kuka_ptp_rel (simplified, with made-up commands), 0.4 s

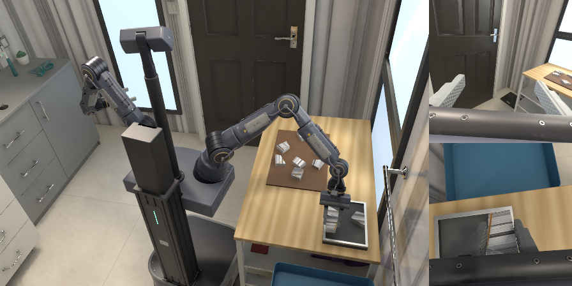R joints 54 41 -52 82 3 45 -94, -11 -707 849, -48 -6 -87, -12 99 -1, 41. L joints 98 9 15 117 62 99 34, 274 413 1075, 83 -56 -7, -56 -83 2, 110. Torso joints 499. Base. Camera -982 -775 2060, 67 38 -64, 42 -90 -10

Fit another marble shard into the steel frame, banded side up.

R: PTP_REL {A1 2.10, A2 1.89, A3 0.65, A4 -2.17, A5 1.31, A6 1.21, A7 1.29}
R: GRIP(31.9)
